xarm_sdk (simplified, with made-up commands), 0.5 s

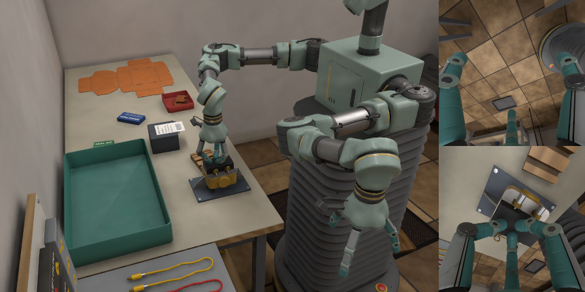R 514 -119 118, 1 0 -100, -99 12 -1, 14, tips 0 -17 143, 12 7 142, -12 7 142. L 427 459 217, 0 0 -100, 0 -100 0, 142, tips 0 82 147, 71 -41 147, -71 -41 147. Base. Camera 942 893 903, -34 -76 -55, -90 43 -4
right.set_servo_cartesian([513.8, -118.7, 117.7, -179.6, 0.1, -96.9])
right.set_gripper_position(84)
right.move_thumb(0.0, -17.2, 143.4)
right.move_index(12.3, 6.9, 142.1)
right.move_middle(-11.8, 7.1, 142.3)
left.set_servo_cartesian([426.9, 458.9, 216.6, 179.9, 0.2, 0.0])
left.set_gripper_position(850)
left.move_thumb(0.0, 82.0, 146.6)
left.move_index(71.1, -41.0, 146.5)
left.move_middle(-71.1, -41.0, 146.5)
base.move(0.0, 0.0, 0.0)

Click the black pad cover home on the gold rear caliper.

right.set_servo_cartesian([510.2, -118.2, 136.1, -180.0, 0.2, -96.8])
right.set_gripper_position(184)
right.move_thumb(0.0, -24.2, 146.4)
right.move_index(20.3, 11.9, 146.1)
right.move_middle(-20.7, 12.1, 146.3)
left.set_servo_cartesian([425.2, 458.8, 217.6, 179.9, 0.1, 0.0])
